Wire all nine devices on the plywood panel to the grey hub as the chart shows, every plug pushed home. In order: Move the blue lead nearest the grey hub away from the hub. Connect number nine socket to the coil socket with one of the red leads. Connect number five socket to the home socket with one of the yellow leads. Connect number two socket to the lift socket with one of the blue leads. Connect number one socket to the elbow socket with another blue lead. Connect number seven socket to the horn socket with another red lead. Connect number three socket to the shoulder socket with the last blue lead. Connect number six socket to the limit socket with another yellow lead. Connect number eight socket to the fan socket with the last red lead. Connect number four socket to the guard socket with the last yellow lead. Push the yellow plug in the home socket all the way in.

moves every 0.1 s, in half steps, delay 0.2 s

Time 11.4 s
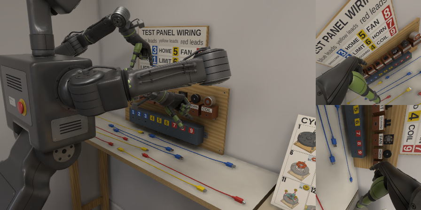C515 R529580484565571472540500592071t515488623i515605624m506544574r490540567l479539560e536520421 L483532538500600500431500427072t515512623i515395624m506456574r490460567l479461560e404513554

R527518499500506500500t500511500i500488500 L500560497521530500500t500495500i500504500
R528518497500508500500t500512500i500488500 L500560497521530500500t500495500i500504500
R528518497501508498500t500512500i500488500 L498560499520530501500t500496500
R527520499501506498500t500511500i500488500 L500562497520532501500t500496500i500503500
R528520500500506500500t500509500i500489500 L498562499521532500500t500496500i500503500
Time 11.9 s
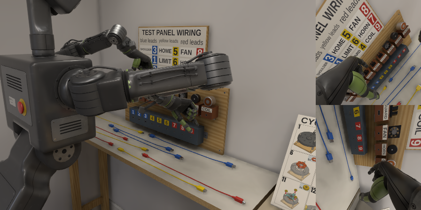C515 R537585484563571467546501589040t515508625i515583625m506544574r490540567l479539560e537523419 L483548538502598519414511450057t515503625i515407626m506456574r490460567l479461560e399522557

R531520500500508500500t500509500i500495500 L500560500521532500500t500496500i500503500e476528506
R531522500500508500500t500499500 L502562501520530501500t500496500i500503500
R531522500502506501500t501509498i501487497m500500499r500501498l500500499 L504562501520530501500t500496500i500503500
R533522499503506500500t500504500i500498500m500499500r500500499l501500500 L506560502520532498500t500496500i500504500
R533522499501508498500t501512498i501491498m500500499r500500499l500500499 L506560505520532498500t500496500
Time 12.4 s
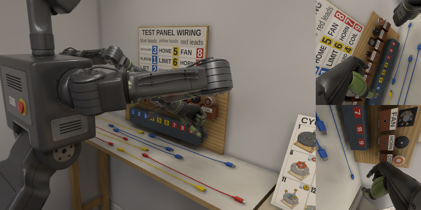C515 R546591484560571463552501585020t515521625i516570626m506544574r490540567l479539560e537527418 L484566539509593536403517480048t515497625i515412626m506456574r490460567l479461560e393531559

R534522500500508500500t499500500i499505501m500500501r500500501l500500501e499508507 L506560505520530501500t500496500i500504500
R536522501500506500500 L509560508520530501500t500496500i500504500
R536522501501506498500 L511562509521532500500t500496500i500504500
R536524501500506500500 L511560512521532500500i500504500
R536522501500506500500 L514558514520530501500t500496500i500505500e493516499
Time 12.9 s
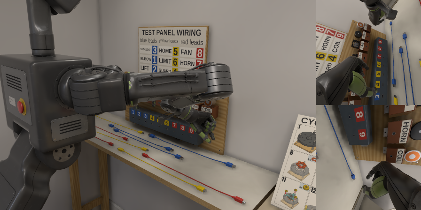C515 R556598484557571459558500582012t515527624i516566625m506544574r490540566l479539560e538530418 L487583541521584549402517513039t515491625i515418626m506456574r490460567l479461560e388541560

R536522501500506500500 L516558518520530501500i500505500
R536522501501506498500 L517556520520532498500t500496500i500506500
R534520503501506498500 L519554521520532498500t500496500i500506500
R533518504500506500500 L519554524520530501500t500496500i500506500
R531518503500506500500 L518548523518528500500t500496500i500506500
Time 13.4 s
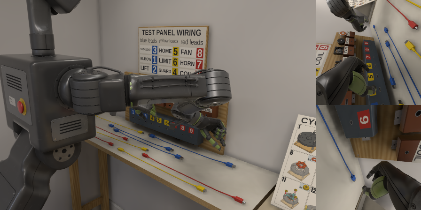C515 R566605484555571455563500578015t515526624i515568625m506544575r490540566l479539560e537534420 L492599546537574556411510545031t515486625i515425626m506456574r490460567l479461560e386547559

R529516503503506500500 L516542518517526498500t500495500i500506500
R520510501 L511528512511518499500t500495500i500507500
R508504499 L505514507506508499500t500495500i500507500
R501500498500500500500 L502504501t499495500i500507500
Lt499495500i500507500
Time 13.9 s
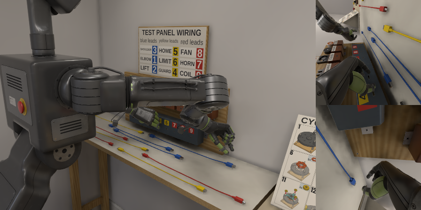C515 R574611485552571453567500574015t515526624i515568625m506544575r490540566l479539560e537538422 L497612552551565557425501566019t516479625i516434626m506456574r490460567l479461560e388550559

L498496499500500500500t500494500
Lt500494500
Lt500494500
R498496499 L498498499t500494500
Lt500494500
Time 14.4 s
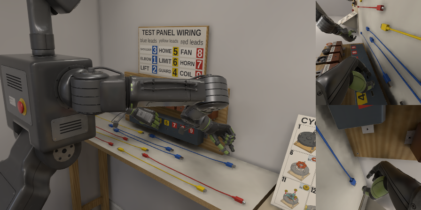C515 R575611485552571453567500574015t515526624i515568625m506544575r490540566l479539560e537538422 L498613552551564557426500567007t515471625i516443626m506456574r490460567l479461560e389550558

Lt500498499i500502499
Lt500495498i501506498m500500499r500499499l500500499
Lt500497500i500500499m501500500l501500500
Li500498501m500500501l501500500
L497496497m500500501
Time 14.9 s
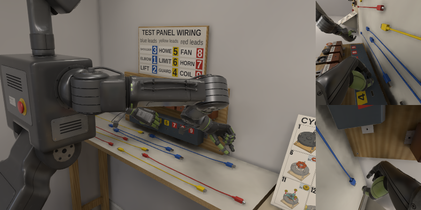C515 R575611485552571453567500574015t515526624i515568625m506544575r490540566l479539560e537538422 L498613552551564557426500567000t515464624i516446625m506456574r490460566l479461559e389550558

hold
hold
hold
L496528502
L495554506499500502500
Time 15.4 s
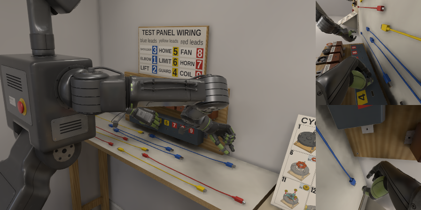C515 R575611485552571453567500574015t515526624i515568625m506544575r490540566l479539560e537538422 L498612552551564557426500567000t515462625i516444626m506456575r490459566l479461559e389550559

L499550510
L508530512
L505514504
L495504493
L484500484
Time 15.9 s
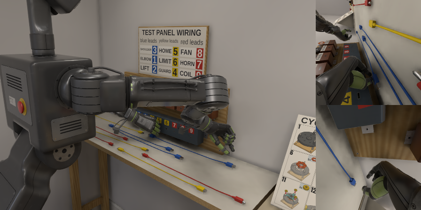C515 R575611485552571453567500574015t515526624i515568625m506544575r490540566l479539560e537538422 L498623555551565556426500567000t514462624i516444626m506456575r490459566l479461559e390557557

L478500479t502500500
L477500478
L480500481
L487498487t503501500
L494492498
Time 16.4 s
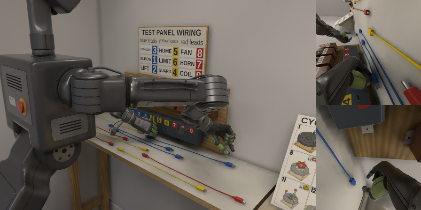C515 R575611485552571453567500574015t515526624i515568625m506544575r490540566l479539560e537538422 L494623550551565557426500567000t514462624i516444626m506456575r490459566l479461559e387559556

L500464503
L502442504
L502456501t499500500
L498482499
L498496499
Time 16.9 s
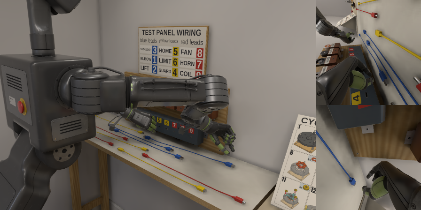C515 R575611485552571453567500574015t515526624i515568625m506544575r490540566l479539560e537538422 L494615550551565556426500567000t516463624i516444626m506456575r490459566l479461559e385554558

hold
L498498499500498500500t500505500i499495499
L500496497500484500500t500512500i499488499e507508498
L498494496498470499500
L499494494498464499500
L498496496497464500500
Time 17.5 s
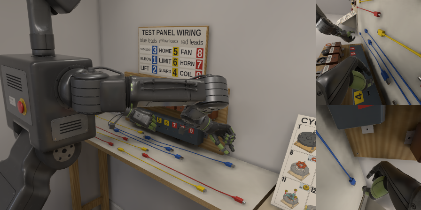C515 R575611485552571453567500574015t515526624i515568625m506544575r490540566l479539560e537538422 L494614550548565559422500563005t515468624i516439625m506456575r490459566l479461559e386554558

L498496496497462500500
L498494496500462500500
L498494496500464500500
L498496496497464500500
L500496497498462499500
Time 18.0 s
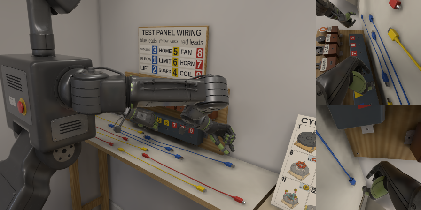C515 R575611485552571453567500574015t515526624i515568625m506544575r490540566l479539560e537538422 L493614550525566570405501532015t515475624i515432625m506456575r490459566l479461559e392562555

L498494499500462500500
L497494497499464502500e547510482
L498496499499464502500
L498496499497462500500
L498496499497462500500
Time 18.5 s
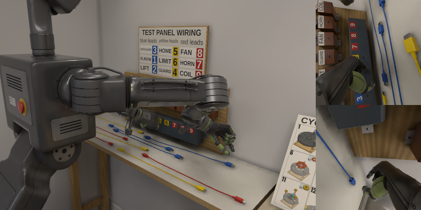C515 R575611485552571453567500574015t515526624i515568625m506544575r490540566l479539560e537538422 L492613549499568573400501497015t515475624i515432625m506456575r490459566l479461559e403567550

L498494499500464500500
L498494499500464500500
L497494500497464500500
L497496500497464500500
L497496500500462500500e542500472
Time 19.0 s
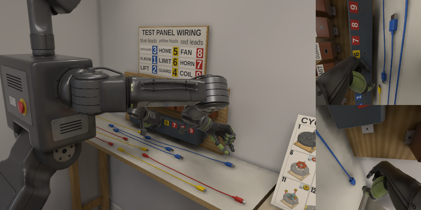C515 R575611485552571453567500574015t515526624i515568625m506544575r490540566l479539560e537538422 L491612549473569567407501462015t515475624i515432625m506456575r490459566l479461559e414571543

L497496500500464500500
L496494502497468500500
L496496502497470500500
L497496500500480500500
L497498500500490500500
